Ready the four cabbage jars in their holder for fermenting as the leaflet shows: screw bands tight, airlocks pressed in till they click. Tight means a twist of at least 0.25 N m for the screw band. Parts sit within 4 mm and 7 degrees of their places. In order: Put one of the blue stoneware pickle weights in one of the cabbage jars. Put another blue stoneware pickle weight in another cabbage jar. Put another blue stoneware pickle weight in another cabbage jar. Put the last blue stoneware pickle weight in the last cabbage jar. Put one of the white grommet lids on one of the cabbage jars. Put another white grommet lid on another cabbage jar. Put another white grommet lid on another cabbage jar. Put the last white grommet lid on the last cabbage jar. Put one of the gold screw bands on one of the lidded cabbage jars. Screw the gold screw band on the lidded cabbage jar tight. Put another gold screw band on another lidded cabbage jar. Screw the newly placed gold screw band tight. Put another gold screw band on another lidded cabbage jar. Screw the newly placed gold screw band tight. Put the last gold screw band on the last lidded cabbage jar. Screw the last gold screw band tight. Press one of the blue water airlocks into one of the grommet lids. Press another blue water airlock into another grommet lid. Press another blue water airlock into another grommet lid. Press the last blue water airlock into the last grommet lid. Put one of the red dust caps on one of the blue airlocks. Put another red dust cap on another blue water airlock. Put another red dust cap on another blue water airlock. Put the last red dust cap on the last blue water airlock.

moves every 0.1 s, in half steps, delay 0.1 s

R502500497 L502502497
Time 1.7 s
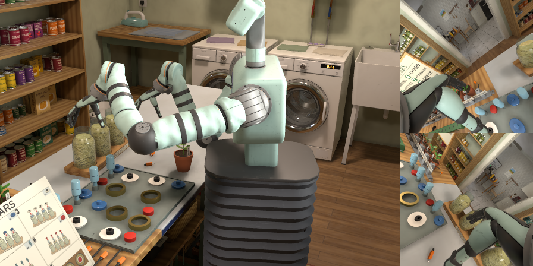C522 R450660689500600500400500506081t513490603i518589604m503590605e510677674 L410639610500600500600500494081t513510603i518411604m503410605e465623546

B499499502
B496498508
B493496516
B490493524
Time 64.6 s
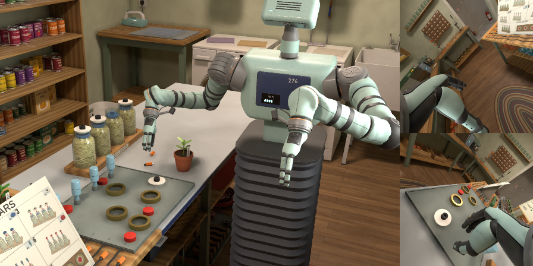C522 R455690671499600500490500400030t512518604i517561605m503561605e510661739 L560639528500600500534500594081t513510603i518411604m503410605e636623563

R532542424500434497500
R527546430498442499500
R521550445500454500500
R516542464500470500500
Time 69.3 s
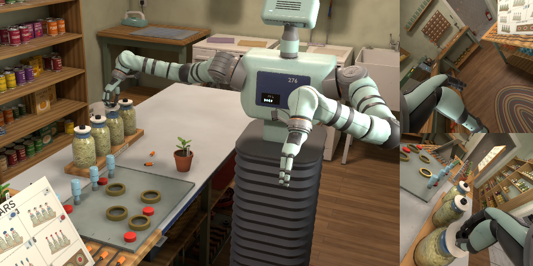C522 R406668741500600500433500426017t512524604i517554606m503554605e490634748 L560639528500600500534500594081t513510603i518411604m503410605e636623563

hold
R501502498t503510497
hold
R501502498499500502500
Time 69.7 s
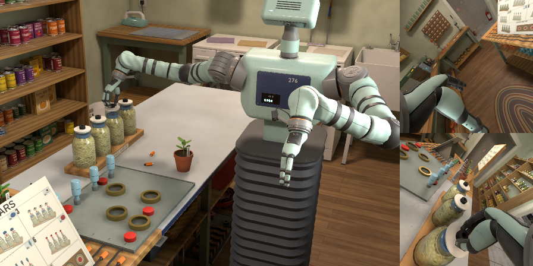C522 R406668741500600500433500426017t513524604i517554606m503554605e490634748 L560639528500600500534500594081t513510603i518411604m503410605e636623563

R502502497494500501500
R504506498494500501500
R503510500497500500500
R501510498t500510498i500491497m501498499
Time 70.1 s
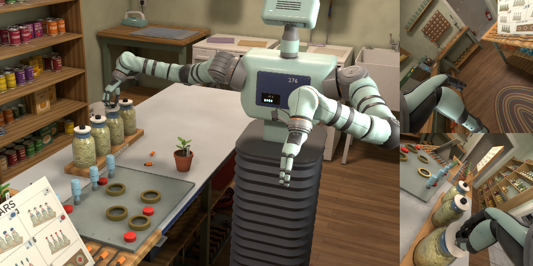C522 R406669741499600497433497426017t514524604i517554606m503553605e490635747 L560639528500600500534500594081t513510603i518411604m503410605e636623563

R500510497
R501510498t500505499i500496499m500499499
R502506497t501501499i500501500m499500500
Rt501499499i499501500m499501500
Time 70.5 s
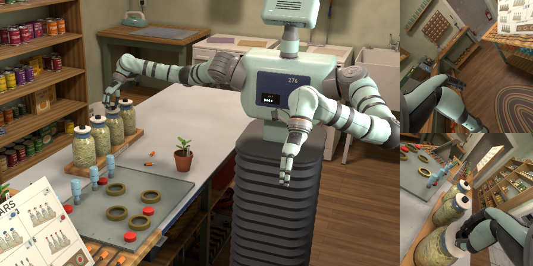C522 R406671741499600497433497426017t513524604i518554606m503554605e490636747 L560639528500600500534500594081t513510603i518411604m503410605e636623563

Rt501498500i499502500m500502500
Rt501498500i500502500m500503500
Rt501497500i500503500m500503500
Rt501495500i500505500m500503500
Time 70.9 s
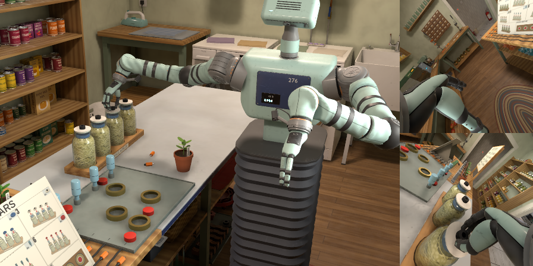C522 R406671741499600497433497426021t513522604i517557606m503556605e490636747 L560639528500600500534500594081t513510603i518411604m503410605e636623563

hold
R503490490500498500500t501495501i500504500m500502500
R505464474500494500500m500501500
R511454445500486500500t500494500i500506499m500506500
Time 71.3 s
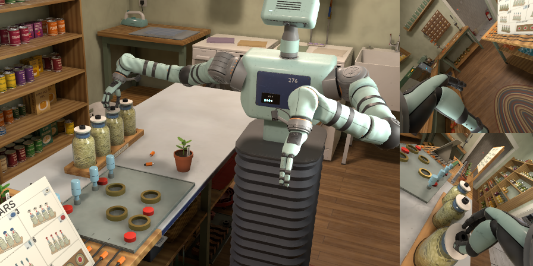C522 R406668738499600497434497425030t514517604i517561606m503559605e491635748 L560639528500600500534500594081t513510603i518411604m503410605e636623563

R518466407499478502500t499490500i500510499m500512500
R520486384499472502500t499485500i500514500m501516500
R522502375500470500500t499482500i501517500m501518500e488520486
R521514374500468500500t500481499i501517500m501518500
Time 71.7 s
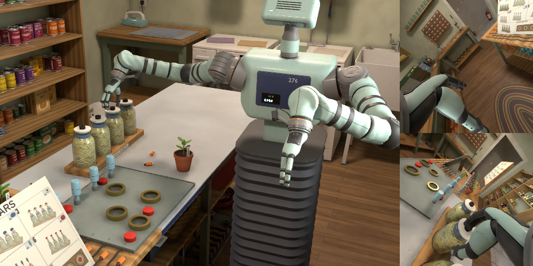C522 R411663716499600498450497414058t513504605i517575606m503574605e490636747 L560639528500600500534500594081t513510603i518411604m503410605e636623563

R521520374500468500500t500486499i500513499m500516500
R522526375500470500500i500508499m500510500
R524530376500470500500
R521534376500470500500
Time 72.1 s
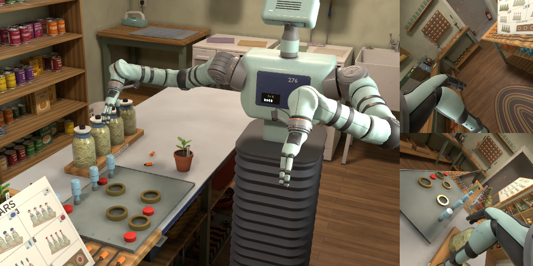C522 R415669689499600499471499404081t513490603i518588605m504589605e484640742 L560639528500600500534500594081t513510603i518411604m503410605e636623563

R521540379500470500500e460534451
R521544379500470500500
R520548381500470500500
R519556385500472500500
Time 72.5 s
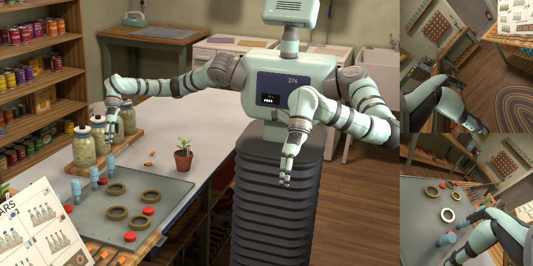C522 R420678663500600500493500400081t513490603i518588605m504590605e475646730 L560639528500600500534500594081t513510603i518411604m503410605e636623563

R520562391499474502500
R519570398499476502500
R516582408500478500500e486550420
R512582430500482500500
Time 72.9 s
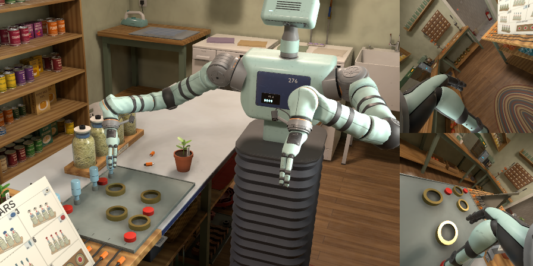C522 R424693641500600500512500401081t513490603i518588605m504590605e470655714 L560639528500600500534500594081t513510603i518411604m503410605e636623563

R508574461500490500500
R505552484
R503524492
hold
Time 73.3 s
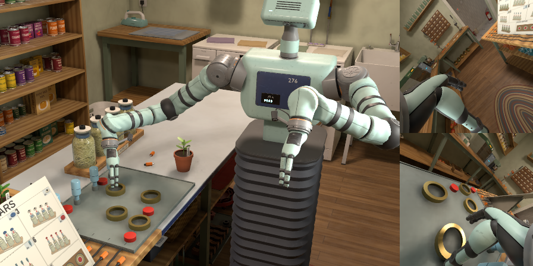C522 R425704636500600500516500401081t513490603i518588605m504590605e471661707 L560639528500600500534500594081t513510603i518411604m503410605e636623563

hold
hold
R502520501499498502500
R503540502t500507501i500497501m500497500
R502540501t500509501i500491501m500492500
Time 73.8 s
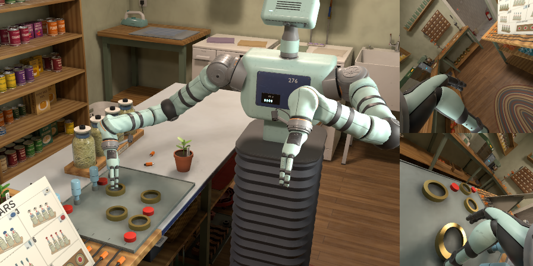C522 R425708636500600499517500401081t513490603i518588605m504590605e473662706 L560639528500600500534500594081t513510603i518411604m503410605e636623563

R501532498502500501500i500489501m500488500
R503522500t500506500m500490500
R502512501t500501500i500505499m500495500
Rt500505501i500505500m500501500
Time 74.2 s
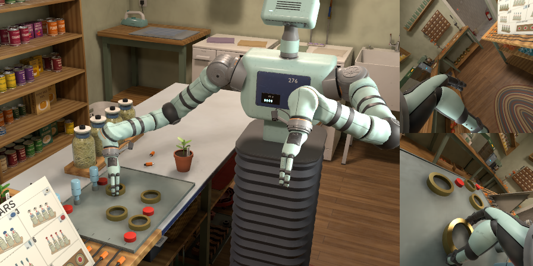C522 R425713636499600500517500401069t513498604i518579606m504579605e473664705 L560639528500600500534500594081t513510603i518411604m503410605e636623563

R501504498t500511501i500498501m500498500
Rt500518501i500491502m500495500
Rt500518501i500490502m500493500
R503496500t500517500i500491501m500492500
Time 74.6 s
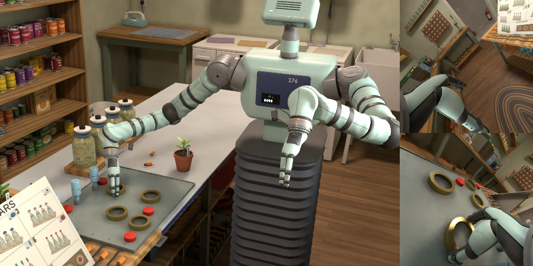C522 R425714636499600500517500401068t513500605i518582606m503580605e473664705 L560639528500600500534500594081t513510603i518411604m503410605e636623563

R502466501
R499430507500502500500e487476526
R501402524500506500500e487462546
R500390546500512500500e489448563
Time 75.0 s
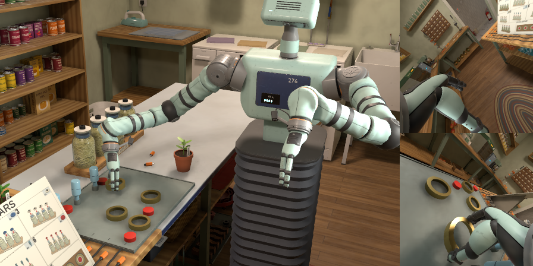C522 R425700639499600500515500401067t513501605i518581606m503580605e471659711 L560639528500600500534500594081t513510603i518411604m503410605e636624563

R498392567500516500500e499442573
R497404584498520499500
R496418599500524497500
R496430609501526498500
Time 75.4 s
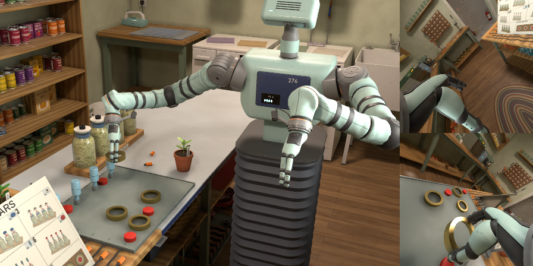C522 R424678657499600500499500400067t513501605i518581606m503580605e474647728 L560639528500600500534500594081t513510603i518411604m503410605e636623563

R492440616501528498500e545462569
R493448622501530498500e551470561
R493458625500530500500
R494464627500530500500
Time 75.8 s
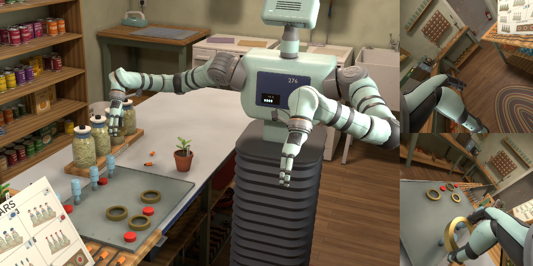C522 R422667679499600500481500402067t513501605i518581606m503580605e485640742 L560639528500600500534500594081t513510603i518411604m503410605e636623563

R494470630501532498500
R494476630503532500500
R493480632503532500500e543492523
R493486632503532500500t502516500i499492501e533508510
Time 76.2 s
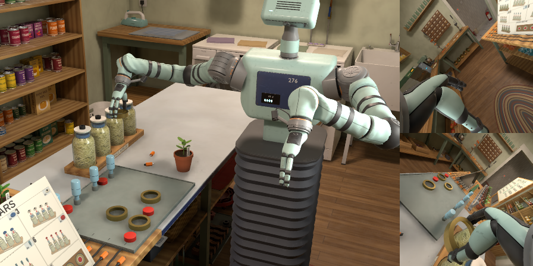C522 R420661708499600500458500409067t513501605i518581606m503580605e496636750 L560639528500600500534500594081t513510603i518411604m503410605e636624563

R493492632500534500500e525502510
R493496632502534501500e513502506
R494502633503532500500e506506499
R494508633503532500500e497496500
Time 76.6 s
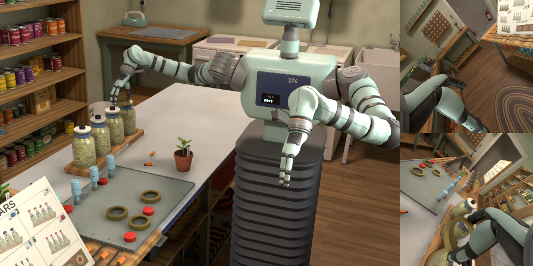C522 R418659737499600500437499422067t514501605i517581606m503580605e499637751 L560639528500600500534500594081t513510603i518411604m503410605e636624563

R494518630503532500500e493492499
R496528622503532500500t499516500
R498538590503524500500
R499544553503514500500
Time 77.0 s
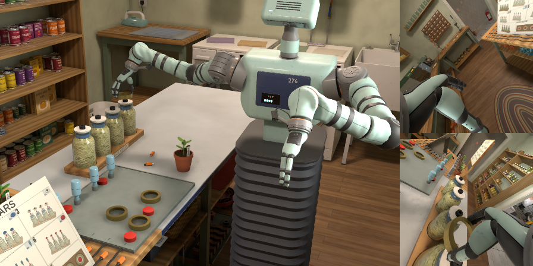C522 R416663764500600499421500438067t514501605i517581606m503580605e496635751 L560639528500600500534500594081t513510603i518411604m503410605e636624563

R500530523
hold
R503502500502502501500
R501500498502502501500
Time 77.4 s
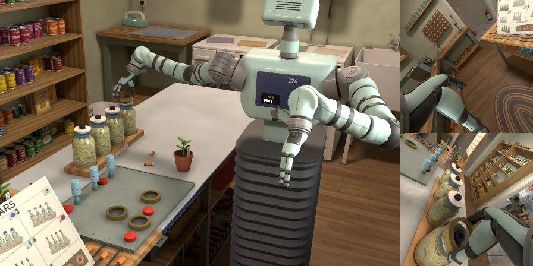C522 R416668769500600500419500441067t513501605i517581606m503580605e495636750 L560639528500600500534500594081t513510603i518411604m503410605e636624563

R501500498
R501502498502500501500
R502504497508500503500
R502504497511500506500
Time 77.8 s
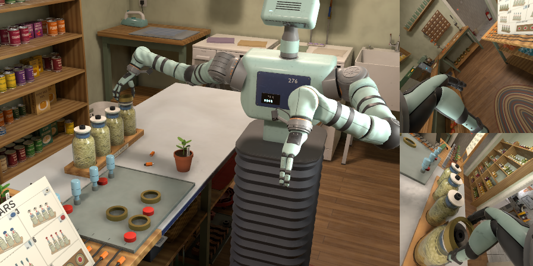C522 R416669769499600501418500442067t513501605i517581606m503580605e497637750 L560639528500600500534500594081t513510603i518411604m503410605e636624563

R502506497
R501510496
R500510497
R501508498
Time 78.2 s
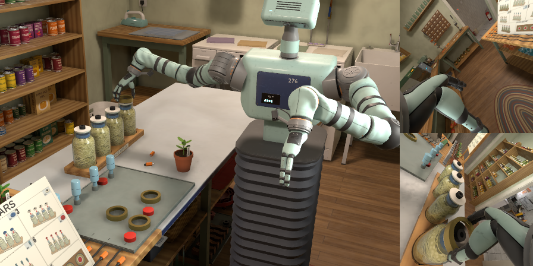C522 R416670769497600505418501442067t513501605i517581606m503580605e498638750 L560639528500600500534500594081t513510603i518411604m503410605e636624563

R502506497t498516500m501492500
R502506497
R501508498
R501510498
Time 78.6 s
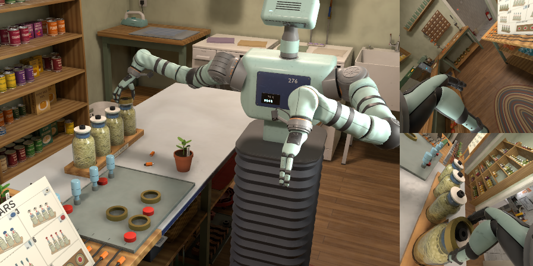C522 R416672769497600505418500442067t512501605i517581606m504580605e498639750 L560639528500600500534500594081t513510603i518411604m503410605e636624563

hold
R501500498
Rt502516500
hold
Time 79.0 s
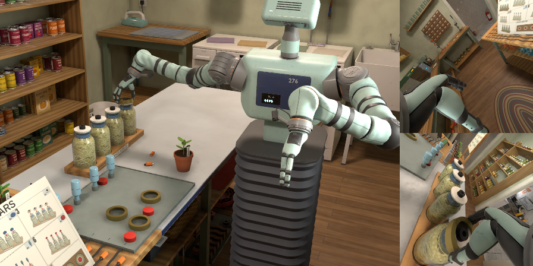C522 R416672769497600505418501442067t511501605i517581606m504580605e498639750 L560639528500600500534500594081t513510603i518411604m503410605e636624563

hold
hold
hold
R501500496506500502500
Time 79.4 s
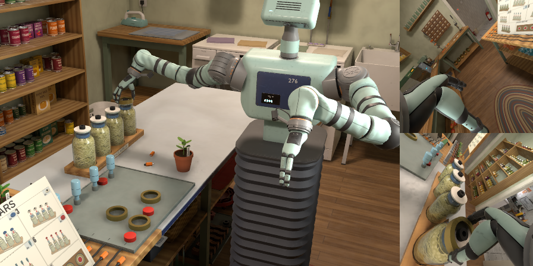C522 R416672769497600505418501442067t512501605i517581606m504580605e498639750 L560639528500600500534500594081t513510603i518411604m503410605e636624563

R502500494515500510500
R505498494519500512500
R505498494511500509500
R501504496
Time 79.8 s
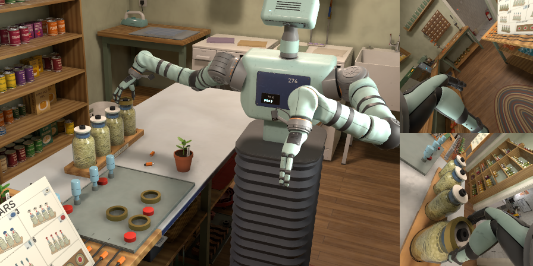C522 R416671769491598515418501442067t513501605i517581606m504580605e503643750 L560639528500600500534500594081t513510603i518411604m503410605e636624563

R500508497
R500508497
R501504496
hold
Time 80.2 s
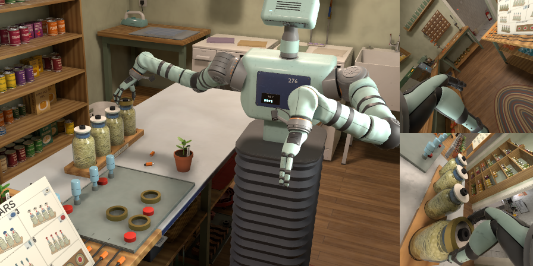C522 R416673769490598515418501442067t512500604i517580606m504580605e503643749 L560639528500600500534500594081t513510603i518411604m503410605e636624563

hold
R501504496500518500500
R501506496501542498500
R498506496501572498500e525518497
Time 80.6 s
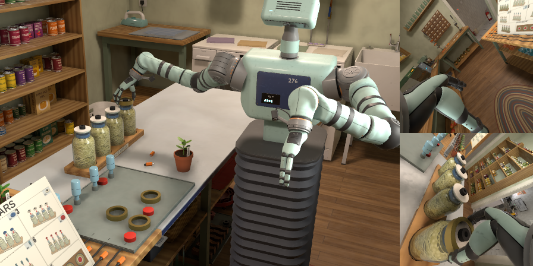C522 R416673769493598517411501455067t511500604i517580606m504580605e505644750 L560639528500600500534500594081t513510603i518411604m503410605e636624563

R498506496500596500500t503517501m500493500
R498506496500604500500e505518491
R497506498500606500500
R497504498500608500500e456520475
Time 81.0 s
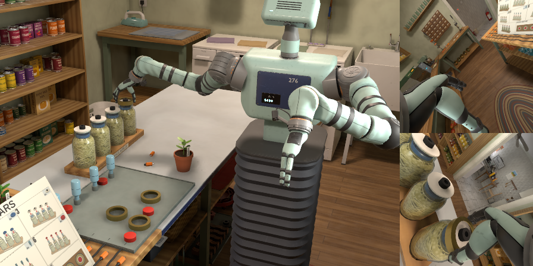C522 R416673769505598517402502519067t512501605i517581606m503580605e506648748 L560639528500600500534500594081t513510603i518411604m503410605e636623563

R497504498500608500500
R496504499501608498500
R497504500501610498500
R497504500503610500500
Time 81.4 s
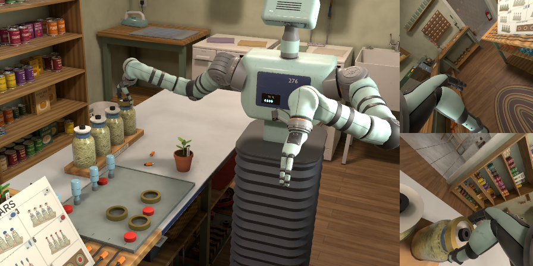C522 R415673769515599507446502584067t512501605i517581606m503580605e490652738 L560639528500600500534500594081t513510603i518411604m503410605e636624563

R499504502501608498500
R499502502501608498500
R500502503502604497500
R502504501502584497500
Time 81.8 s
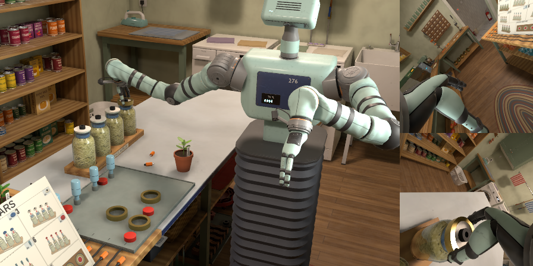C522 R415673769516598493525503597067t512500605i517581606m503580605e468645722 L560639528500600500534500594081t513510603i518411604m503410605e636624563

R501504498501560498500t502512500i500494501m500494500
R501502498501530498500t501504500i500498500m500498500
R501500498502502501500t500499500i500501500m500501500
R501498498502474501500t500499500i500501500
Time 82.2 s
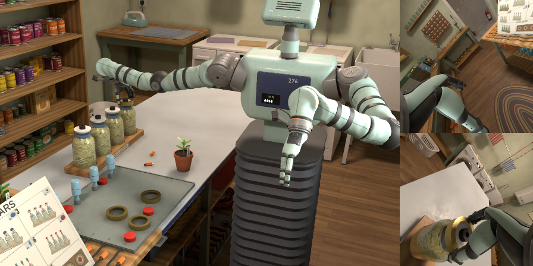C522 R415673769515598488557501582068t512500604i517581606m503580605e462636720 L560639528500600500534500594081t513510603i518411604m503410605e636624563

R501494496500450500500t500498500i500502500m500502500
R501496496500422500500t500498500i500502500m500502500e565572531
R501500496500400500500t500494499i500504499m500507500
R502502494500390500500t500492499i501504499m500508500e606536579
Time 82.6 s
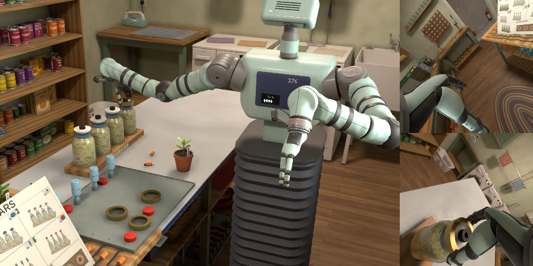C522 R415672769517598497515501599074t512497604i517584606m503583605e475651726 L560639528500600500534500594081t513510603i518411604m503410605e636624563

R505500494498388499500i501503499m501506500
R507500495498388499500i501503499
R504502495497388500500t501499500i500503499
R505500497497388500500
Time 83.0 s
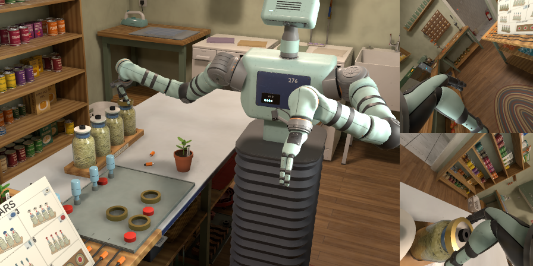C522 R415673768514598513427501569081t512490603i518587605m504590605e497650743 L560639528500600500534500594081t513510603i518411604m503410605e636624563

R507500498497386500500
R507500498496388502500e547480527
R507498501496388502500
R506498502497388500500e494482508
